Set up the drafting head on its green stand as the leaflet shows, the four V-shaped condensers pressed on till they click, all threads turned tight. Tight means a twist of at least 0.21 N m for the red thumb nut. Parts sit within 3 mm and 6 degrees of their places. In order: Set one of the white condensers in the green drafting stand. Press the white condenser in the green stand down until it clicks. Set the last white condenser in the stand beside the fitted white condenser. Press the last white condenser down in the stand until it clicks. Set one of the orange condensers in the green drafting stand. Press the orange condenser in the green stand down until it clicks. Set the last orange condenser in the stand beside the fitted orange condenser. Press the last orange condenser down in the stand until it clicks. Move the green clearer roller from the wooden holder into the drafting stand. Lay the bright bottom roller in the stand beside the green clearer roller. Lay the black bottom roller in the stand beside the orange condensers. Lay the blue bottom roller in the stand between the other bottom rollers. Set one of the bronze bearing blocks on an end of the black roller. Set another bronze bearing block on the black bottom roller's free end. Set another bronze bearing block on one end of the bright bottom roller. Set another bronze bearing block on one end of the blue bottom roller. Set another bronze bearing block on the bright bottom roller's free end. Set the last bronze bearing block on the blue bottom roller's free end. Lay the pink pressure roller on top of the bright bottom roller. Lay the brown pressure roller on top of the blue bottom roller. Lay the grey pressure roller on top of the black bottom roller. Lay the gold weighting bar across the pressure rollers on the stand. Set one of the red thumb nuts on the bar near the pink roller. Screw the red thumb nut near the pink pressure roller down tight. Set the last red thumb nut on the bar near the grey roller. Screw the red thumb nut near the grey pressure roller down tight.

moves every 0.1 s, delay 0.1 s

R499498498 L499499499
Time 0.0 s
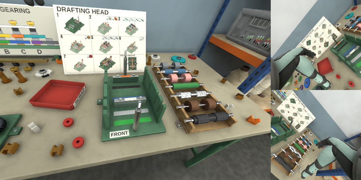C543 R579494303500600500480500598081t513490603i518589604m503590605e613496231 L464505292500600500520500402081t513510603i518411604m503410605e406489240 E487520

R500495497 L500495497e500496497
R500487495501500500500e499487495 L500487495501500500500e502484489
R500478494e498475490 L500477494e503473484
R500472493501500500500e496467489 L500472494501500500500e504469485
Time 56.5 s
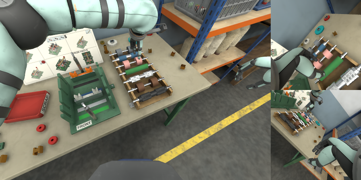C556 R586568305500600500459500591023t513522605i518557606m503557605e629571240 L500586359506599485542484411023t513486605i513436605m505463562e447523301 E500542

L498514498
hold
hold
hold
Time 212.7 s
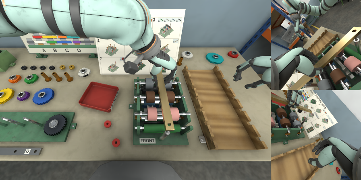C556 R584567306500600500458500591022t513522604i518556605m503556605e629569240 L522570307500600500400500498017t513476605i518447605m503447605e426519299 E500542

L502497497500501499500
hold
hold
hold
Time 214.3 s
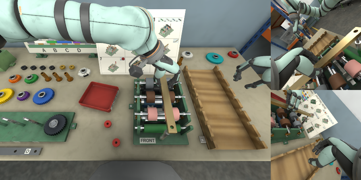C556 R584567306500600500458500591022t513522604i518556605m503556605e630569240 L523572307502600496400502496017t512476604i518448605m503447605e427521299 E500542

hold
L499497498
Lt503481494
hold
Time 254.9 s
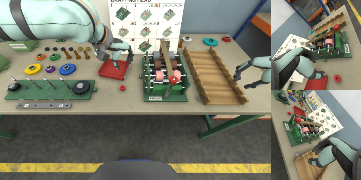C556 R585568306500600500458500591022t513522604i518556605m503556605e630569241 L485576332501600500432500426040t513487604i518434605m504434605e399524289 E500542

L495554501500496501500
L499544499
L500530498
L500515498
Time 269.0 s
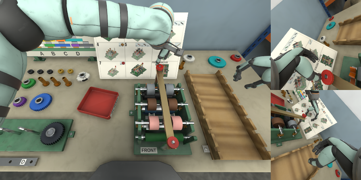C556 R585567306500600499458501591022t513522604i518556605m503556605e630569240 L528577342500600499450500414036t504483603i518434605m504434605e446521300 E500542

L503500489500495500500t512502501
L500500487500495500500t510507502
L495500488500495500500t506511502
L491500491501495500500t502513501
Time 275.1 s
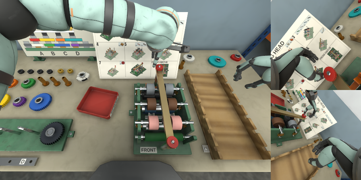C556 R584567306500600500458500591022t513522604i518556605m503556605e629568240 L519578343500600500491500400040t510486604i518434605m504434605e446514298 E500542

L494498480t503501500
L503498478
L510498480
L514498486
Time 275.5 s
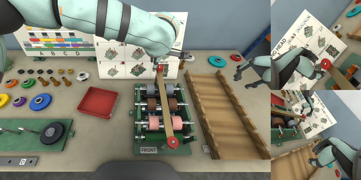C556 R584567306500600500458500591022t513522604i518556605m503556605e630569240 L520578335500600500491500400040t513487604i518434605m504434605e447511297 E500542

L513498492
L507498496
hold
hold
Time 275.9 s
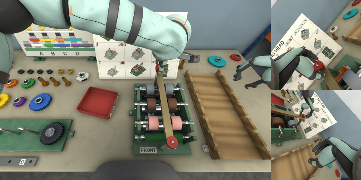C556 R584567306500600500458500591022t513522604i518556605m503556605e630568240 L523577333500600500491500400041t513487604i518434605m504434605e450511296 E500542

hold
Lt500496500i500504500m500504500
Lt500495500i500505500m500505500
Li500505500
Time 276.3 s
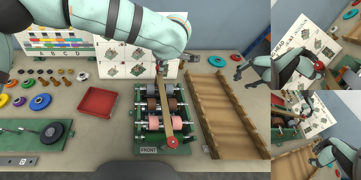C556 R584567306500600500458500591022t513522604i518556605m503556605e630568240 L523577333500600500491500400035t513485604i518437605m504437605e450511296 E500542

Lt500496500i500505500m500505500
Li500505500m500504500
Lt500497500i500505500m500504500
Lt500497500i500500499m500505500
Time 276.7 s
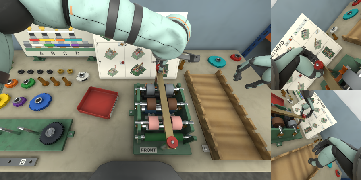C556 R584567306500600500458500591022t513522604i518556605m503556605e630568240 L523577333500600500491500400027t513481604i518441606m504441605e450511296 E500542

Lt499497500i500499499m500502500
Lt499496500i500499500m500499500
Lt500496499i500505499m500502499
Lt501489497i500510498m500506498
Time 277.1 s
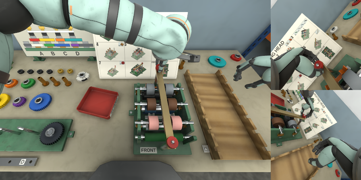C556 R584567306500600500458500591022t513522604i518556605m503556605e630568240 L523577333500600500491500400024t513478604i518441605m504442605e450511296 E500542

Lt502483494i500514496m500509497
L499498499500504500500t501488497i499510498m500507498
L499498499500517500500t501487497i499510498
L498498499500529499500
L498498499500534499500
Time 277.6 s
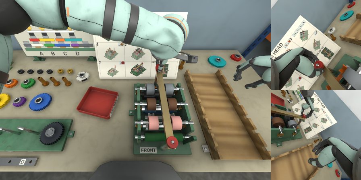C556 R584567306500600500458500591022t513522604i518556605m503556605e629568240 L523577333500600500474500403023t513478604i517442605m503443605e443515298 E500542

L498498499500534500500t501485496i500511497
L499498499500534500500t501483495i500512497m500506498
L499498498500534499500t501481494i500514496m500507498
L499499498500534499500i499514496
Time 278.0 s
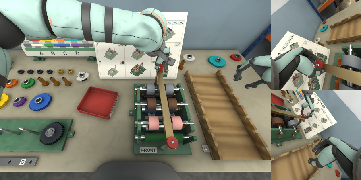C556 R584567305500600500458500591022t513522604i518556605m503556605e630569240 L523577333500600500429500429022t514478604i518442605m503444605e433524301 E500542

L499499499500535500500
L499498499500535500500t501483495i499512497m501506498
L498499499500534500500i499513496
L498499499500534500500t500487496i500510497m501504498
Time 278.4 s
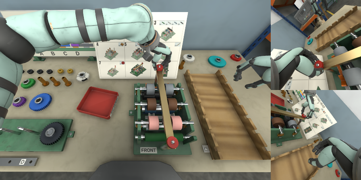C556 R584567305500600500458500591022t513522604i518556605m503556605e630569240 L523577333500600499403500474022t514478604i518442605m503444605e432536303 E500542

L499498498501535500500t499487496
L499498498501535499500
L498499498500535500500t498487496
L499498499500534500500t497486495i499511497m500505498
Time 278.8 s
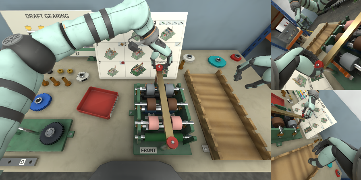C556 R584567305500600500458500591022t513522604i518556605m503556605e630568240 L523577333501600499403501526021t516477604i518443605m503444605e441543304 E500542

L499498499501530500500t496488496i499510497
L499498499501517500500t495486495i499511497m501506498
L499498499t494484494i500512496m501506498
Lt493482494i500513496m501506498
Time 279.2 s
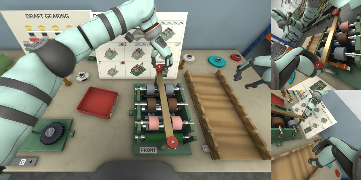C556 R584567305500600500458500591022t513522604i518556605m503556605e630568240 L523577333501600499418501557020t518477604i517443605m503445604e449543303 E500542

hold
Lt495488497i500508498m500504499
L499498499500501500500t499497500i500502500m500501500
Lt500501500i500499500m500499500
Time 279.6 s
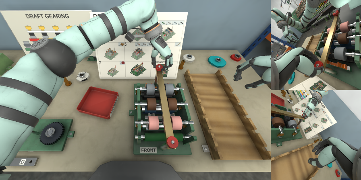C556 R584567306500600500458500591022t513522604i518556605m503556605e630568240 L523577333501600499418501557021t518477604i518443605m503444605e450543304 E500542

Lt500501500i500499500m500498500
Lt499502500i500498500m500498500
Lt499502500i500498500m500497500
Lt497507500i500494500m500493500
Lt496507500
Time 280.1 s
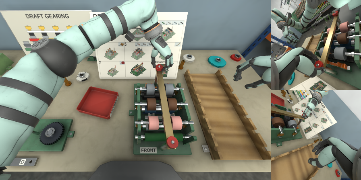C556 R584567305500600500458500591022t513522604i518556605m503556605e630568240 L523577333501600499418501557026t519480604i518440605m503441605e450543303 E500542

Lt495506500
hold
hold
Lm501499500
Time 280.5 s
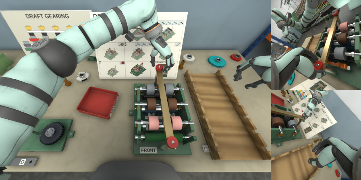C556 R584567305500600500458500591022t513522604i518556605m503556605e630568240 L523577333501600499418501557039t514486604i518435605m503435605e450543303 E500542

Lt499500500
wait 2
L498499499500477501500
L499499499500455501500
L498498498501448500500
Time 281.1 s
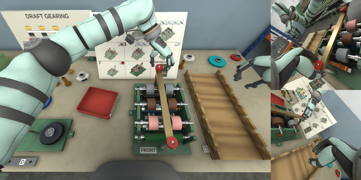C556 R584567305500600500458500591022t513522604i518556605m503556605e629568240 L523578333499600499404499527039t513486604i518435605m504435605e440543304 E500542

L498497498501451499500
L500497498500470498500
hold
hold
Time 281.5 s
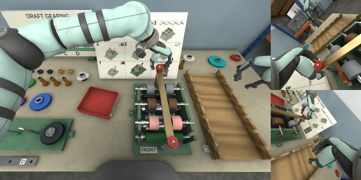C556 R584567306500600500458500591022t513522604i518556605m503556605e630569240 L523577333500600500402500481039t513486604i518435605m504435605e432537304 E500542

L498499499500500500500
hold
hold
Lt500497500i500502500m500502500
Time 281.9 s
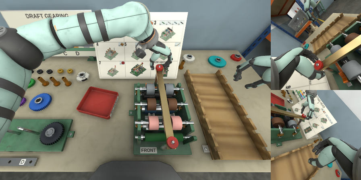C556 R584567305500600500458500591022t513522604i518556605m503556605e630568240 L523577333500600500402500481039t513486604i518435605m504435605e432537303 E500542

Lt500495500i500505500m500505500
hold
Lt500496500i500505500m500504500
L499498499t500496500i500505500m500504500
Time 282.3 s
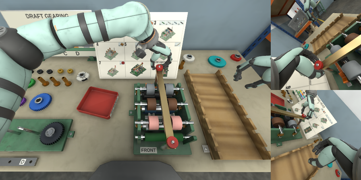C556 R584567306500600500458500591022t513522604i518556605m503556605e630569240 L523577333500600500402500481029t513482604i518440605m504440605e432537303 E500542

Li500505500m500504500
Lt500497500i500499500m500504500
Lt500501500i500499500m500504500
Lt500497499i500504499m500501500
Lt501488497i500510498m500503499
L499499499500502500500
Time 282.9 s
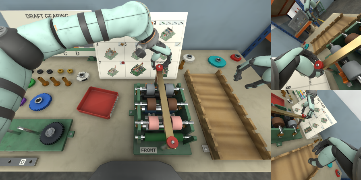C556 R584567305500600500458500591022t513522604i518556605m503556605e630569240 L523577333500600500402500481025t513480604i518442605m504443605e432537303 E500542

L499499499500511500500t501487497i499510498m500504498
L499498499500521500500t501486496i499510497m500504498
L499499499500525500500i499511497m500505498
L499499498500526499500t499487497m500504499
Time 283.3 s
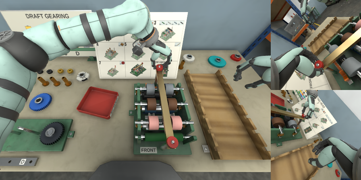C556 R584567305500600500458500591022t513522604i518556605m503556605e630568240 L523577333500600499400500502022t515478604i517443605m504444604e436541304 E500542

L499498498501526499500t497485496i500513496m500504499
L498498497501527500500t496483495i501515496m500504499
L498498497500527501500t495481494i501517495m501505498
L498498497500525500500
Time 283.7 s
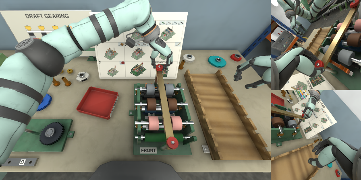C556 R584567305500600500458501591022t513522604i518556605m503556605e630568240 L523577333501600500409501541021t517477604i517442606m503445605e445544303 E500542

L498499497500515500500t494482494
L498498497501506500500t493482494
hold
Lt491481494m501504499
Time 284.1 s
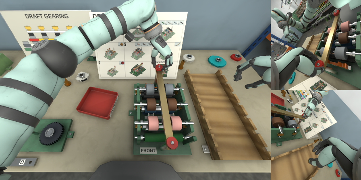C556 R584567305500600500458500591022t513522604i518556605m503556605e629568240 L523577333501600500418501557020t518477604i517442606m503446604e449544303 E500542

L498498498500500500500
Lt490481493
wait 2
L499498498500500500500t489481493
hold
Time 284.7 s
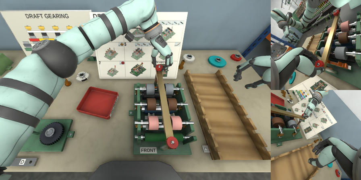C556 R584567305500600500458500591022t513522604i518556605m503556605e630568240 L523577334501600500418501557020t517477604i517442606m503446605e450544303 E500542

L498498498
hold
L499498498500500500500
hold
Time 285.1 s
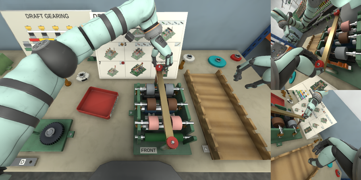C556 R584567305500600500458500591022t513522604i518556605m503556605e630568240 L523577334502600499417502555020t516477604i517442606m503446605e450544303 E500542

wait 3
Lt494489497i500510498m500502499
Lt499499500i500501500m500501500
Lt500501500i500499500m500499500
Lt500501500i500498500m500498500
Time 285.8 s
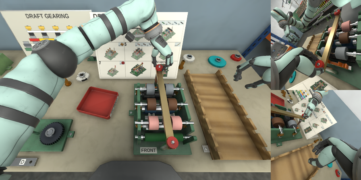C556 R584567305500600500458500591022t513522604i518556605m503556605e630568240 L524577334501600499417502555023t516479605i517441606m503446605e450544303 E500542

Lt499501500i500498500m500497500
Lt499502500i500498500m500497500
Lt498508500i500494500m500490500
Lt497508500
Lt498505500i500497499m500494500
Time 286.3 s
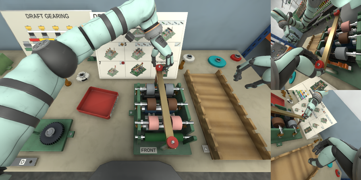C556 R584567305500600500458500591022t513522604i518556605m503556605e630568240 L524577334501600499417502556034t515484605i517436606m503439605e450544303 E500542

Lt498501500
hold
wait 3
L498486498500502501500t500501500i500498500m500498500e507497498
L494474496501500501500e502492500
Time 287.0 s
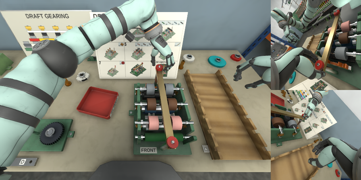C556 R584567305500600500458500591022t513522604i518556605m503556605e630568240 L523577334501600499417501556039t513487605i518435605m503435605e451543303 E500542

L476474492501491501500i500499500
L456480489500481500500
L443489486500476500500
L438495485500474500500
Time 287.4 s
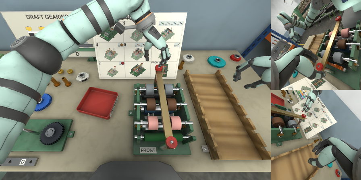C556 R584567306500600500458500591022t513522604i518556605m503556605e629569240 L511567331500600501408500540041t513487605i518433605m503433605e427542303 E500542

L438498484499473500500
L439499484499473500500
L439499485499473500500
L439498485499473500500
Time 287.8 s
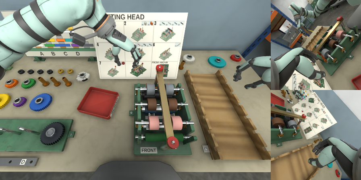C556 R585567306500600500458500591022t513522604i518556605m503556605e630569240 L484567325500600502400500500042t513487605i518433605m503433605e396541290 E500542

L438499485499473500500
L438499485499473501500
L438498485499473501500
L439498485500473500500
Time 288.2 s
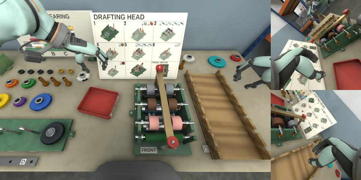C556 R585567306500600500458500591022t513522604i518556605m503556605e630569240 L458566319500600501408500460042t513487605i518433605m503433605e375534265 E500542

L439499485500473500500
L439499485499473501500
L440498485499473501500
L443498486499474501500
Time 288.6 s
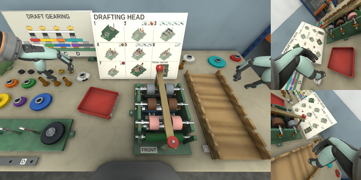C556 R585567306500600500458500591022t513522604i518556605m503556605e630569241 L431566313500600501432501427042t513487605i518433605m503433605e369520235 E500542

L454498488500479500500e509479458
L467498492500485500500
L482499496500492501500
hold
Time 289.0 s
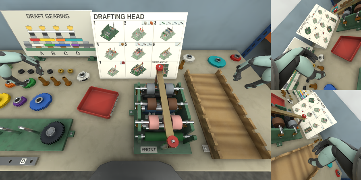C556 R585567306500600500458500591022t513522604i518556605m503556605e630569241 L413566308500600501456501410042t513487605i518433605m503433605e373513221 E500542

hold
hold
hold
hold
hold
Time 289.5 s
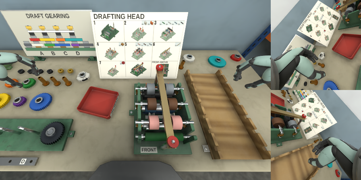C556 R585567306500600500458500591022t513522604i518556605m503556605e630569241 L413566308499600501456500410042t513487605i518433605m503433605e373513221 E500542

L501499499
hold
hold
hold
hold
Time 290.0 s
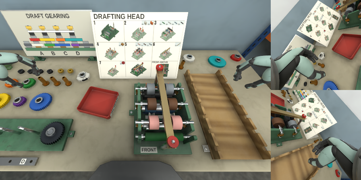C556 R585567306500600500458500591022t513522604i518556605m503556605e630569241 L413566308499600501456500410042t513487605i518433605m503433605e372513221 E500542

hold
hold
hold
hold
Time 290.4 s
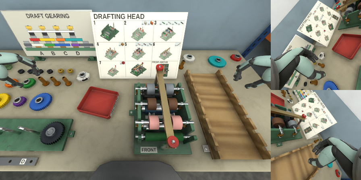C556 R585567306500600500458500591022t513522604i518556605m503556605e630569241 L413566308499600501456500410042t513487605i518433605m503433605e373513221 E500542

hold
hold
hold
hold
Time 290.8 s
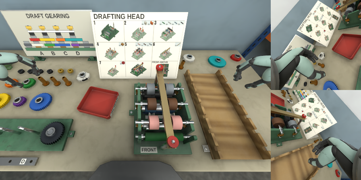C556 R585567306500600500458500591022t513522604i518556605m503556605e630569241 L413566308499600501456500410042t513487605i518433605m503433605e372513221 E500542

done
